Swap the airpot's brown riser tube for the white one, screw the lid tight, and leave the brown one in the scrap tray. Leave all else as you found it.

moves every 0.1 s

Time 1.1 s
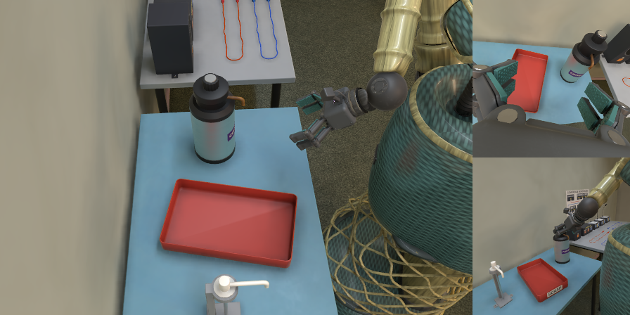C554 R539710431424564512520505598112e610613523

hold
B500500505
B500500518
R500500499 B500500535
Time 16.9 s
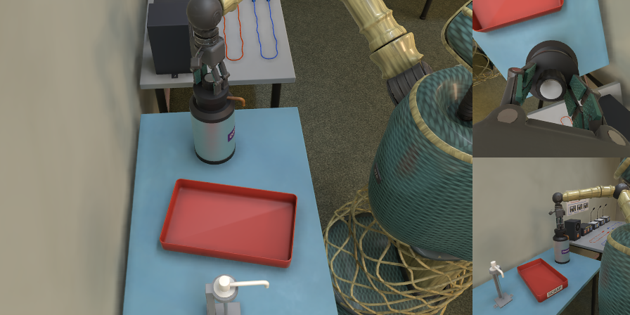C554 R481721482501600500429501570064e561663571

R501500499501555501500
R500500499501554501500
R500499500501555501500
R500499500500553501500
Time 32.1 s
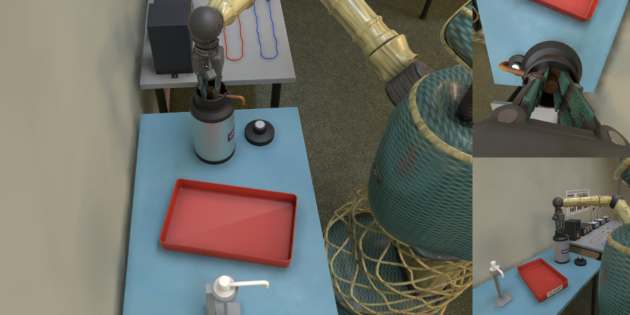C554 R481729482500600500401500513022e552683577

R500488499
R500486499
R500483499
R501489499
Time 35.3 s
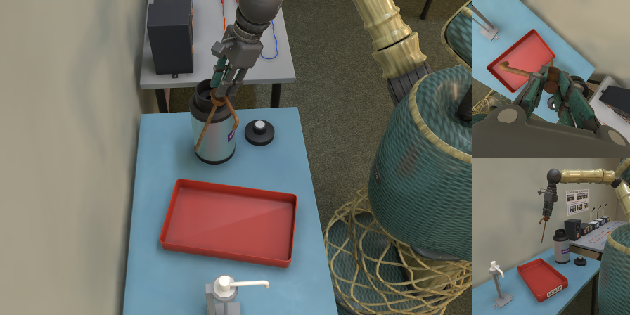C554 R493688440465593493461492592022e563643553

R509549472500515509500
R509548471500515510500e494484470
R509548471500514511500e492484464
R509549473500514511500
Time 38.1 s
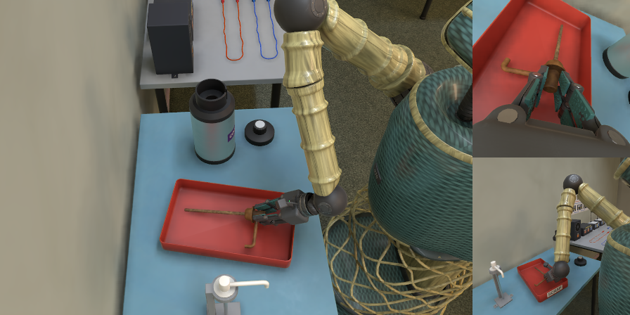C554 R520786408429568518515489598023e535647460

R505518501
R503511501
hold
hold
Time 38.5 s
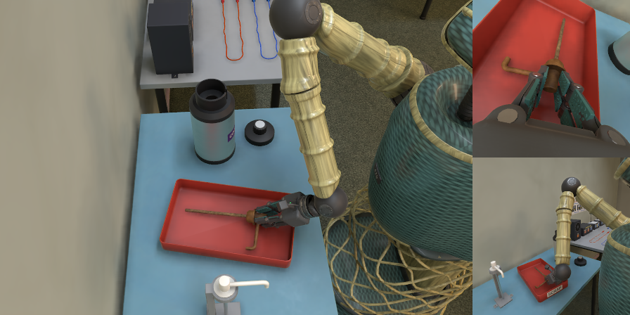C554 R521789409429569517515492598023e532650458

R500503501502500496500
hold
hold
R500502500503500496522
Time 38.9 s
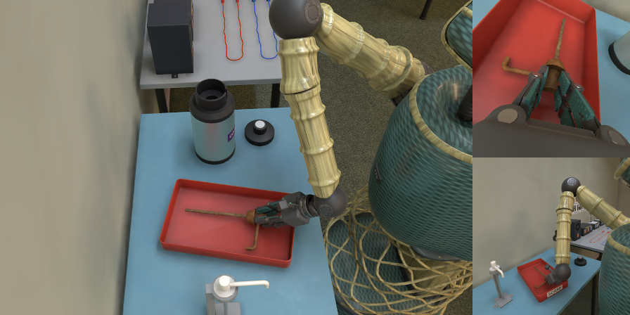C554 R521789409429569517515492598023e532650458

hold
hold
R499500500501500498500
hold
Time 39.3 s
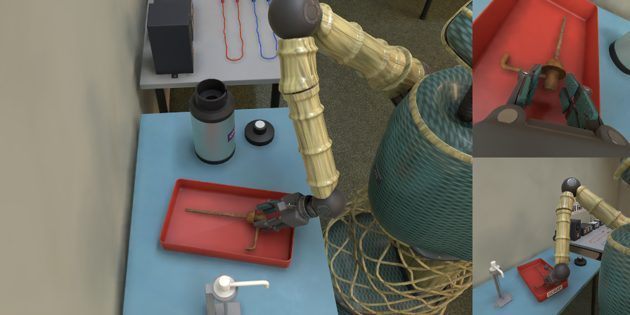C554 R521790409431570518515490598045e532650459

hold
hold
R503491500
R506482498501499499500
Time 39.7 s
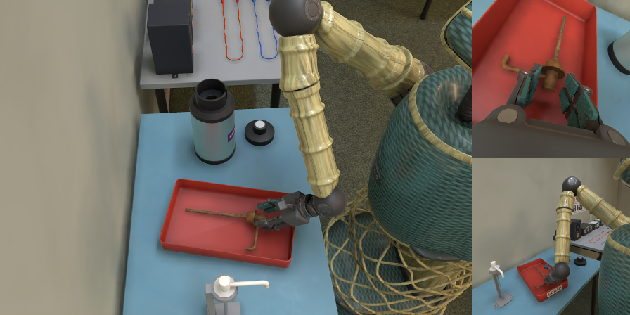C554 R522787409432571518515490598045e532649460

R507473495503495497500
R506468493505490494500
R503469491506487492500
R500474489507486490500
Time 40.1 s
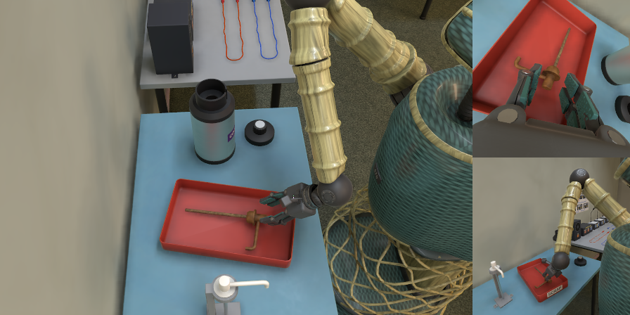C554 R524775405436576513498481598045e539640469

R496478486507485490500
R494479485506484491500
R493479484505483491500
R493480483504483491500
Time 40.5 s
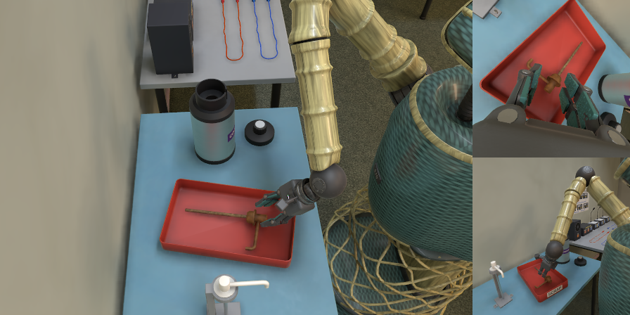C554 R522765399445583506472474593045e541637481

R492481483504483492500
R492481483504483493500
R492482483503482493500
R492481483503482493500
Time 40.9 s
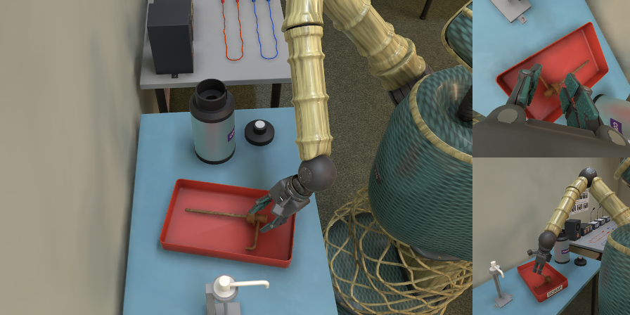C554 R518757391453588497446474580045e540638490

R492481483502482494500
R493481482501482494500
R492481482501481494500
R492481483501481495500
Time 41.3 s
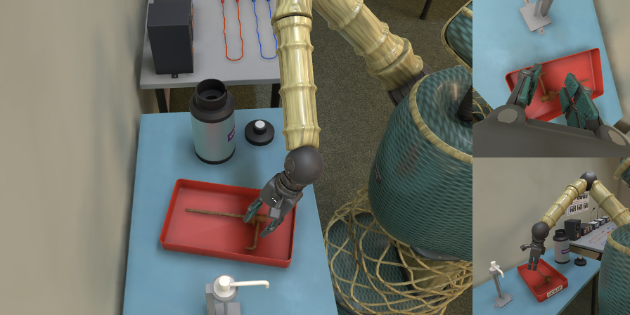C554 R515748384463592488424478562045e536643497

R492482483500481496500
R492481483500481496500
R492481483500481497500
R492481482500481498500
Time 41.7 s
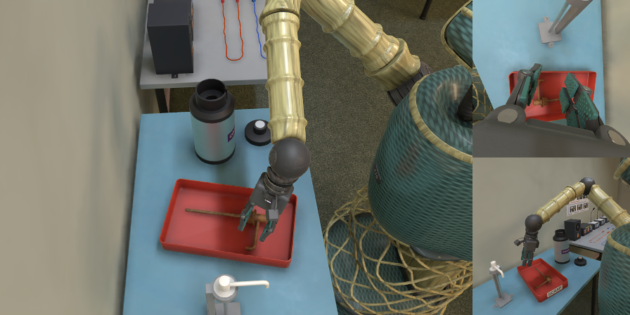C554 R512740376472594480409481537045e531649502

R492481481501481500500
R491480481502481502500
R491482481505482502500
R491483481507482501500
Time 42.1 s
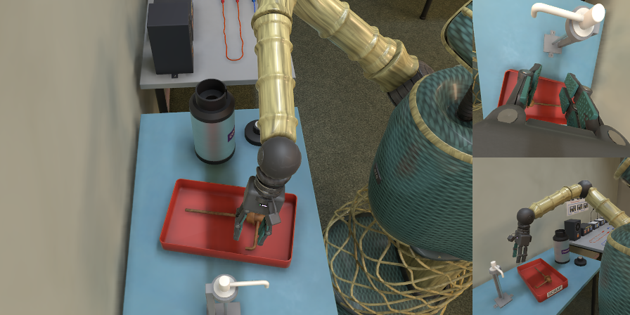C554 R508732369477595478403478510045e527653499

R491485480507482499500
R491486480508483498500
R491487480508483498500
R491488479508483498500
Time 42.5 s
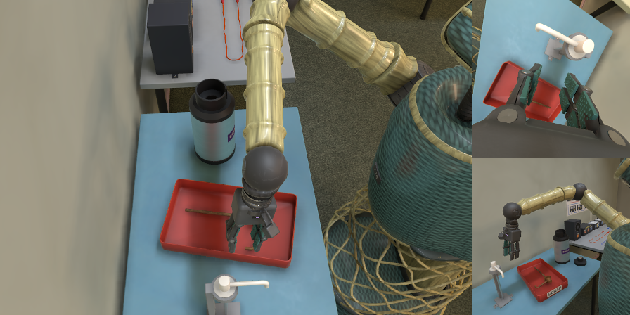C554 R504726360484598484403482482045e523657489

R491489479507482497500
R490491479507482496500
R490492478507483496500
R489493477507483497500
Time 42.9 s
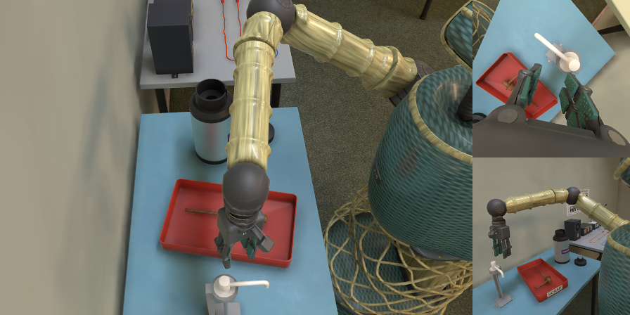C554 R500722351493599492411490456045e520662475

R489495476507483496500
R489496476506484495500
R490498478504489496500
R492500483502494498500
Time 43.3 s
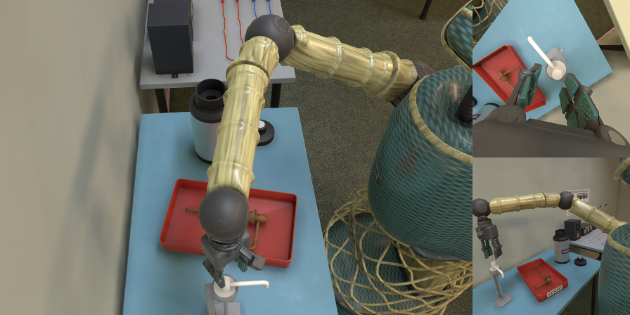C554 R495720341500600500421500439045e519668460

R495499491
R498499496
R500500499500500501500
hold
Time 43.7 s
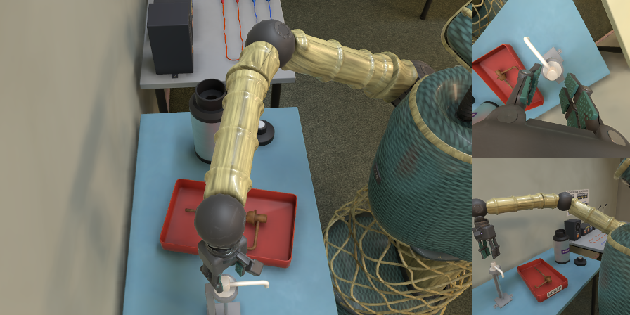C554 R494720339500600500422500437045e520669456

hold
hold
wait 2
R499507499
R499515499
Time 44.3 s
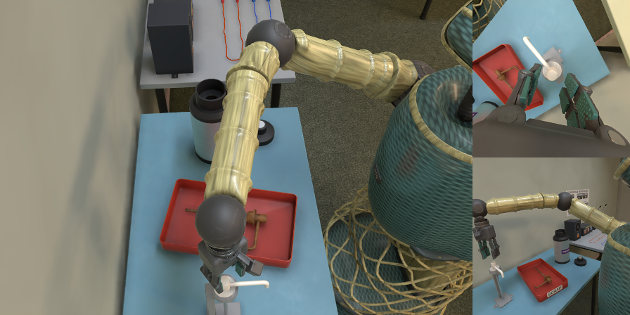C554 R494721339500600500422500438045e519670456

R499521499
R499523499
R500519499
R500514500
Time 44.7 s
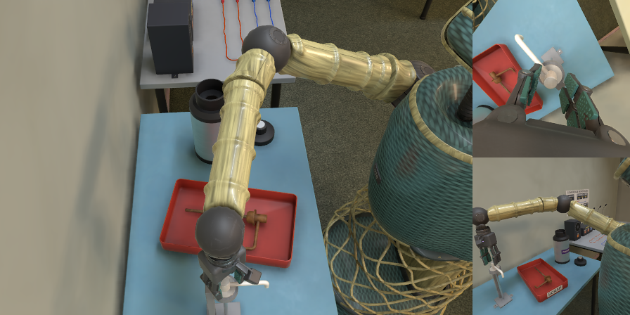C554 R494730338500600500422500438045e517674456

R500508500
hold
hold
R501500500500500500460
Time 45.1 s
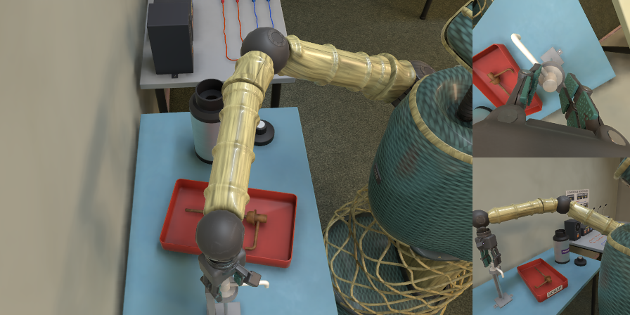C554 R493732338500600500422500438045e517675456

R501500500500500500460
R500500500500500500460
R500499500500500500473
hold
